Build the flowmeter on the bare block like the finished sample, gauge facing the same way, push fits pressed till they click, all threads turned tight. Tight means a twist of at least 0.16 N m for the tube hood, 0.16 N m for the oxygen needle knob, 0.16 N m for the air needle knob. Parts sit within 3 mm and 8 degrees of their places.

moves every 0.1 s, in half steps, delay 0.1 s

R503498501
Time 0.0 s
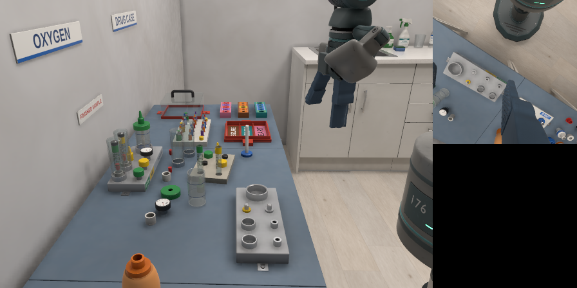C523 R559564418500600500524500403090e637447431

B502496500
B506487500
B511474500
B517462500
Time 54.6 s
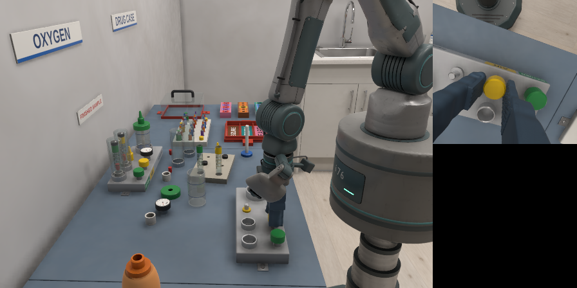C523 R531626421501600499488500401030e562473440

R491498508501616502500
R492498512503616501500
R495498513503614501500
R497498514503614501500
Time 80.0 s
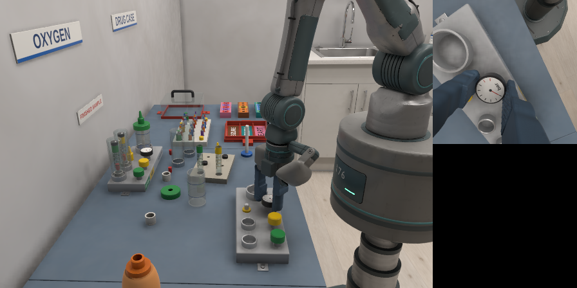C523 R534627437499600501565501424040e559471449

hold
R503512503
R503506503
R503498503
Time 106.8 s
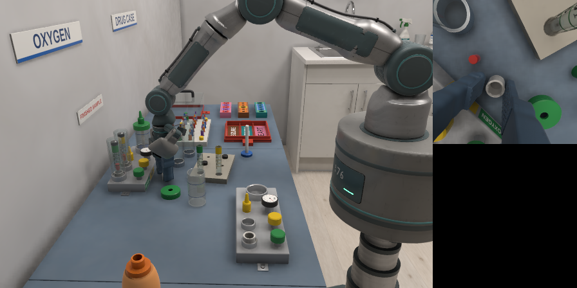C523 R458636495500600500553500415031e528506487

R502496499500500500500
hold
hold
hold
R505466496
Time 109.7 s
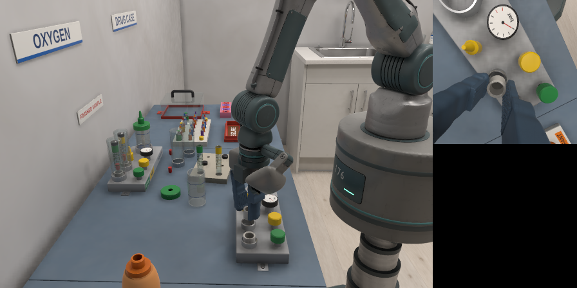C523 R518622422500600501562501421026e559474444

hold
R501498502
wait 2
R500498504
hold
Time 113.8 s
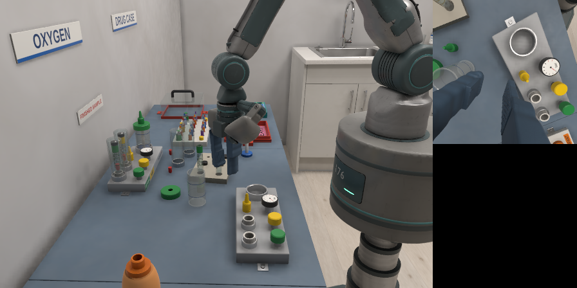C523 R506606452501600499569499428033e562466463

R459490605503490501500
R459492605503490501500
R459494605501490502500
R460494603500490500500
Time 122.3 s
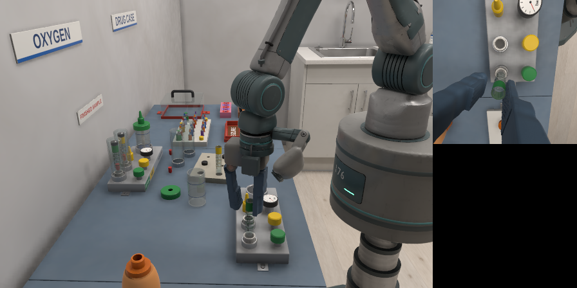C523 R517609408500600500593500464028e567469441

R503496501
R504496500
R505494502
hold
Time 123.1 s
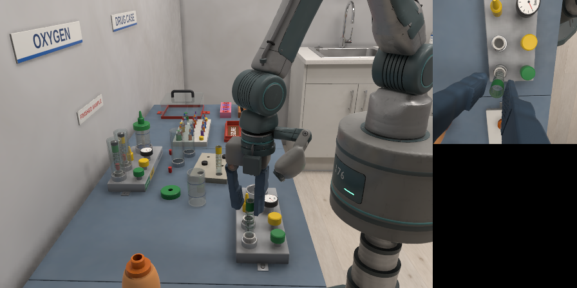C523 R518608407500600500593500464028e567469441

hold
R502468504
R500442509
R497434528498498501500
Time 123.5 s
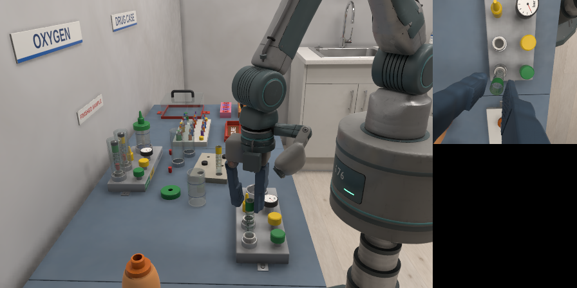C523 R518604408500600500593500464028e568468441

R494450551500496500500
R487466580499494498500
R483480601499492498503
R482490615500490500503
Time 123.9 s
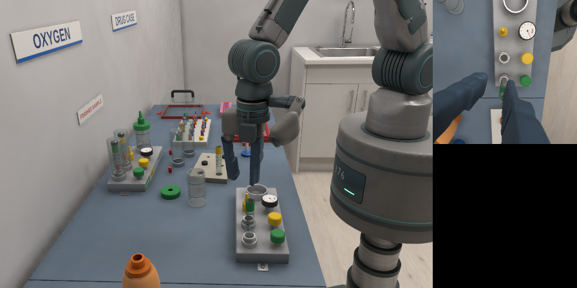C523 R516595420500600499594500467028e573462450

R482494615501490502500
R482498615503490501500
R482502613502490499500
R482504613502490499500
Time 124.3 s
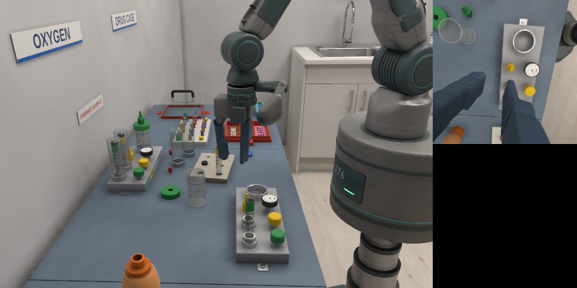C523 R512595444500600499597500474031e573459461

R482504615502490499500
R482504615503490501503
R482508613503490501500
R481512611503490501500
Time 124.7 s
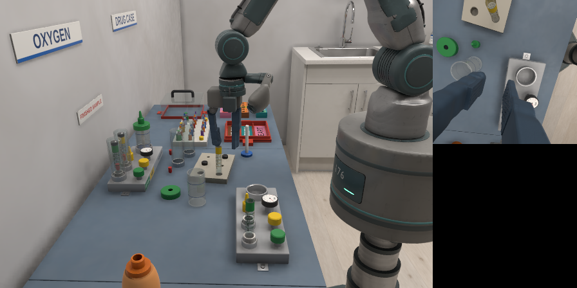C523 R508596467500600499598499481031e570459472

R481516611503490501500
R484522608503490501500
R486528598502492499500
R487534571502494499500
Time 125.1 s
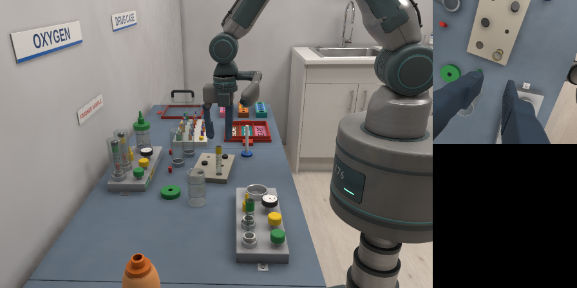C523 R504600490500600499599499488034e565462483

R492536543503496501500
R498522516
R502506504
hold
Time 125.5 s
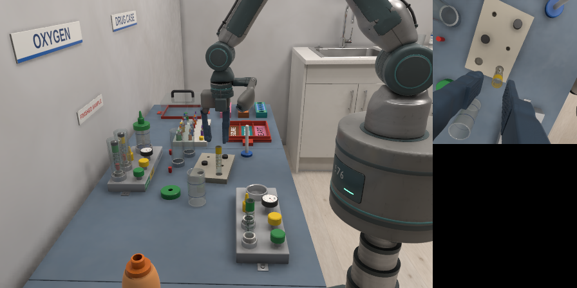C523 R502606498501600500600499491034e560466488

hold
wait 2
R503498497
R502498495
hold
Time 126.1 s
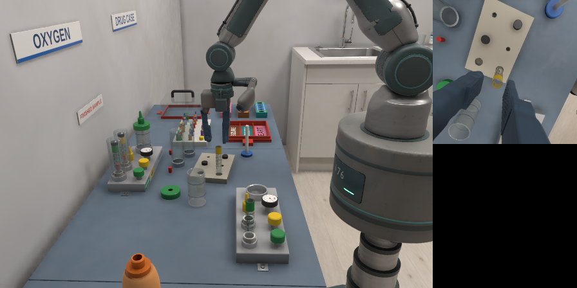C523 R502606498500600500600500491034e560467488

hold
hold
R503518497500500500496
R501538497500498500494
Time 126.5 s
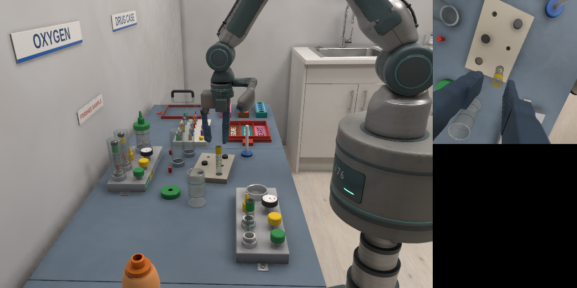C523 R502606498500600500600500491034e560467488

R499546498
R497538499
R499522498499500503495
R499506498
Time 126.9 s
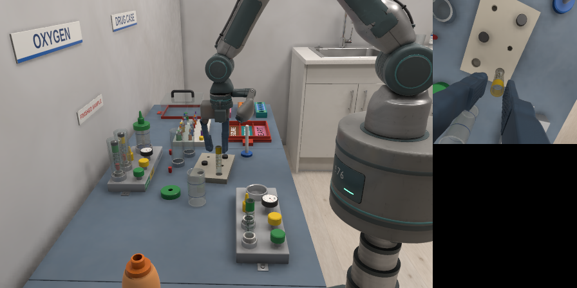C523 R501615498501600500600499491028e554471489

hold
hold
R502498499500500500492
hold
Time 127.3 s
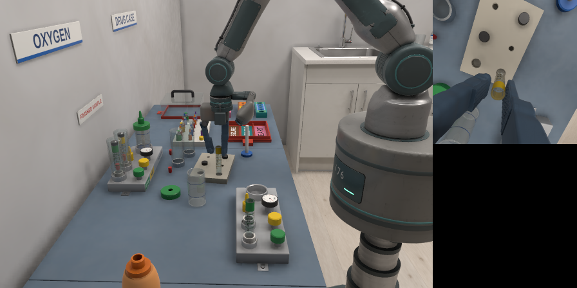C523 R501616498500600499600500491023e553472489

hold
hold
R501466497
R504434494
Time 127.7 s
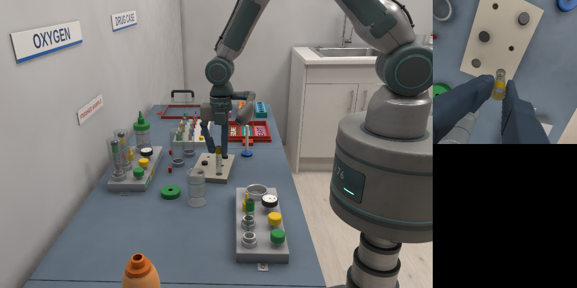C523 R501616498500600499600500491018e553472489

R507416477
R513422455502496499500
R517434429502492499500
R522448412500492500500
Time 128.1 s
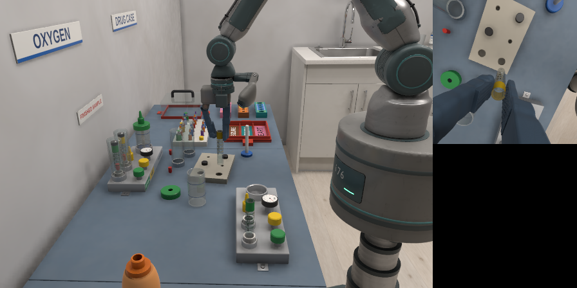C523 R502600492500600500600500493018e563464485

R526460399500492500500
R528470394500490500500
R529480391497490499500
R527486392497490499500
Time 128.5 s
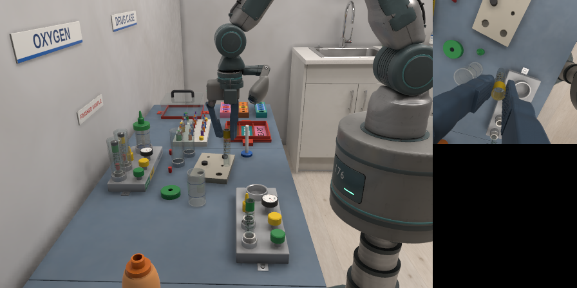C523 R508592470500600501600500500018e571458475

R527490392497490499500
R529496391498490501500
R528500389498490501500
R527506392497490499500
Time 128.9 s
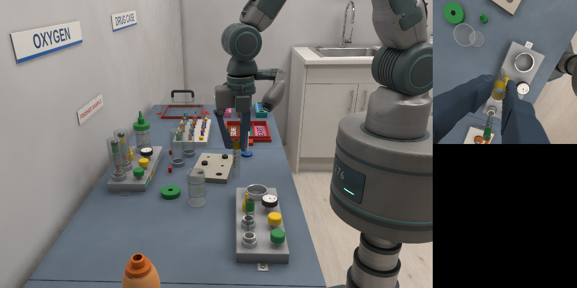C523 R513591448500600501600500507018e576457466

R524516400497490499500
R523528413497492499500
R516538441
R510540467498498501500
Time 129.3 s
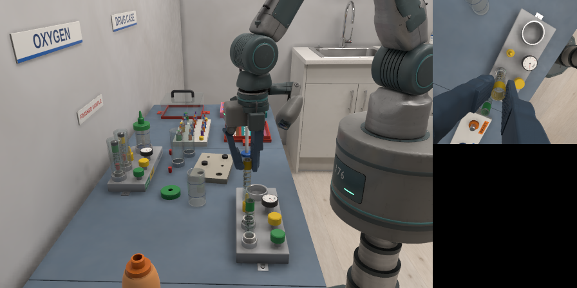C523 R518595428500600500599500513018e575459456

R503526488
hold
hold
hold
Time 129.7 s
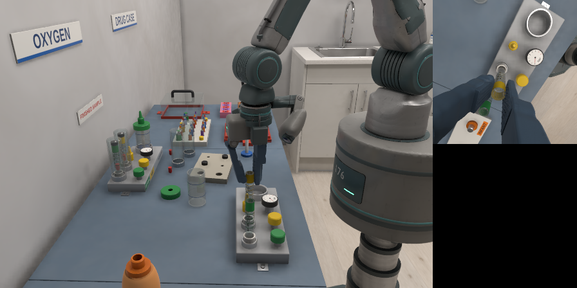C523 R518600425500600500599500514018e572462452

hold
hold
R501498502
R500498504
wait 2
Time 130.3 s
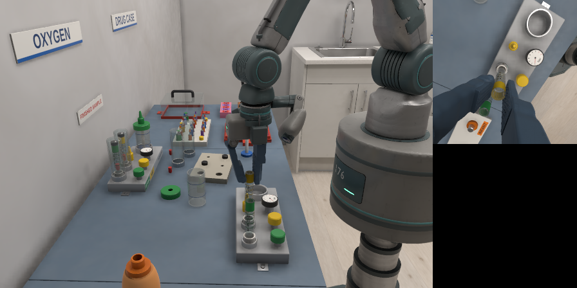C523 R518600425500600500599500514018e572461453

hold
R503500501
R503504501
R503508501
R503510501
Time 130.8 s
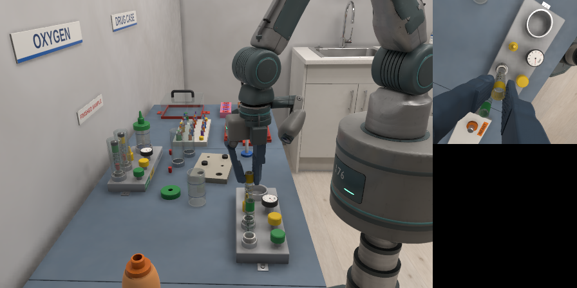C523 R518601425500600500599500514018e572462452

R503510503
R502510504
R501510502
R501510502
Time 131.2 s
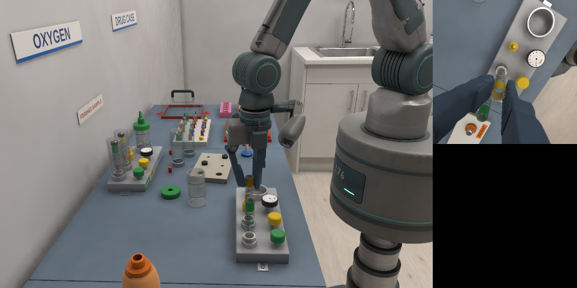C523 R518603426500600500599500514018e570463452

R503510501
R503510501
R503510501
R501508502
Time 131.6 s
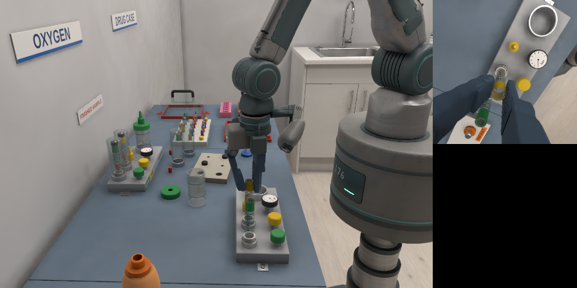C523 R518606425500600500599500514018e568464451

R501508502
R501508502
hold
R503500501
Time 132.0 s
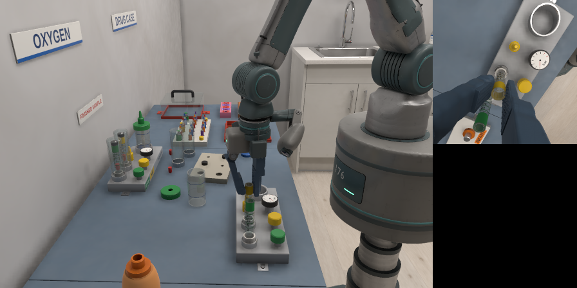C523 R518608425500600500599500514018e567465450

hold
hold
R501498502500500500510
hold
hold
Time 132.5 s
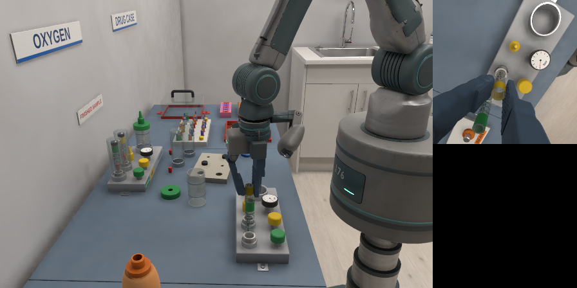C523 R518609425500600500599500514018e567466450

hold
R503498501
R505496502
R507494501
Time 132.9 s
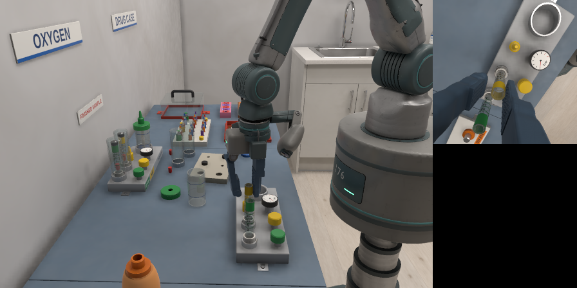C523 R518609425500600500599500514028e567466450

hold
hold
R501498502
hold
R501492502
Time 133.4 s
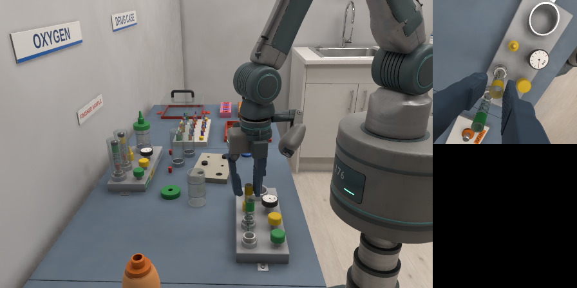C523 R519608425500600500599500514028e567465450

R501468502
R501446506
R494446520
R485462540500500500503
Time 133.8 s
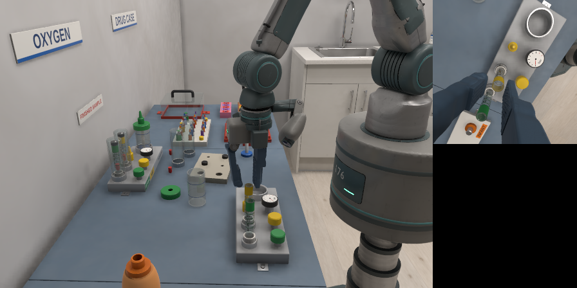C523 R519601426500600500599500514028e571462452

R471480563
R460492583500500500507
R454498594
R454498599502498499505
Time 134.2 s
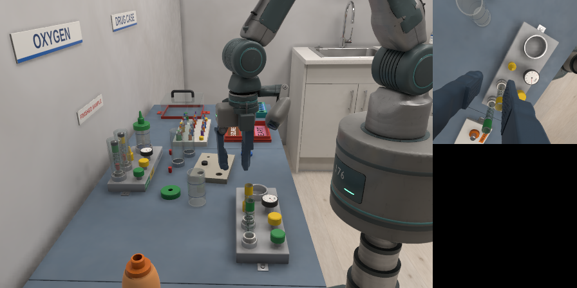C523 R512598440500600499599500514035e571460459

R455498601
R454498599502500499504
R454498599
R454500599501500502505
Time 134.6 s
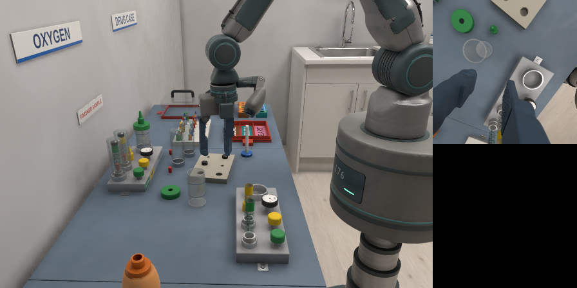C523 R502598461501600499599499514044e565462469

R454500599
R454500599503500501505
R453500597
R453500597
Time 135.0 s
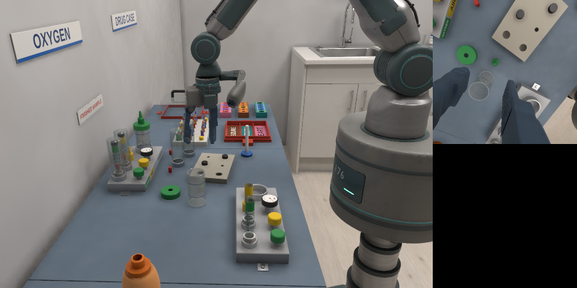C523 R491598482501600499599499514054e560466478

R453500597
R455502596
R455502596
R455502596501498502503
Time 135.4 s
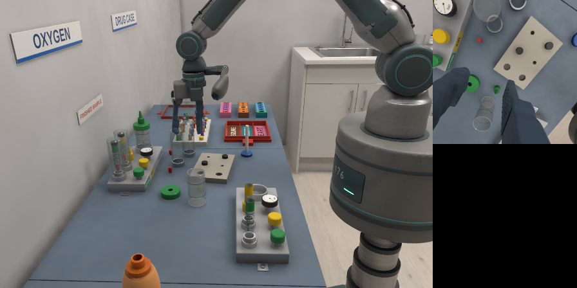C523 R481599502501600499599499514054e553472488

R455504592
R460506583503500501500
R470510566
R480510544
